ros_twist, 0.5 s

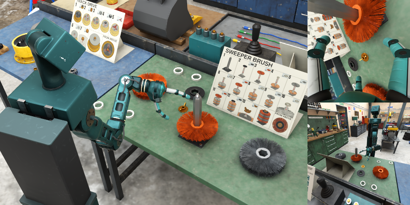R 546 -174 122, 26 -64 -72, 3 75 -66, 148, tips 0 -84 152, 65 37 153, -84 48 146. Base. Camera -597 -607 1217, 68 32 -66, 36 -93 -7

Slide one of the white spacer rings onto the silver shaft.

twist: {linear: {x: 0.189, y: 0.000, z: -0.019}, angular: {x: 0.12, y: 0.01, z: 0.33}}
gripper: {position: 0.148}
thumb: {thumb_x: 0.000, thumb_y: 0.000, thumb_z: 0.000}
index: {index_x: 0.000, index_y: 0.000, index_z: 0.000}
middle: {middle_x: 0.000, middle_y: 0.000, middle_z: 0.000}
cmd_vel: {linear: {x: 0.000, y: 0.000}, angular: {z: 0.000}}
